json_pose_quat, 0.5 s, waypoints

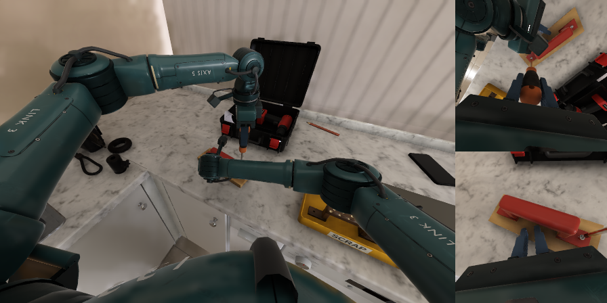R 530 136 34, 67 9 -74, 12 -99 -2, 14. L 518 48 198, 0 -3 -100, 98 19 0, 32. Base. Head 11 43. Camera 109 16 516, 72 15 -68, 20 -98 0
{"right": {"position": [0.530, 0.136, 0.034], "rotation": [0.028, -0.931, -0.051, -0.361], "gripper": 0.014}, "left": {"position": [0.518, 0.048, 0.198], "rotation": [0.010, 0.637, 0.771, -0.008], "gripper": 0.032}, "base": [0.000, 0.000, 0.000], "head": [0.200, 0.749]}

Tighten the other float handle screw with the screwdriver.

{"right": {"position": [0.530, 0.136, 0.029], "rotation": [0.030, -0.932, -0.051, -0.357]}, "left": {"position": [0.518, 0.049, 0.187], "rotation": [0.010, 0.659, 0.752, -0.007], "gripper": 0.000}, "base": [0.000, 0.000, -0.001]}
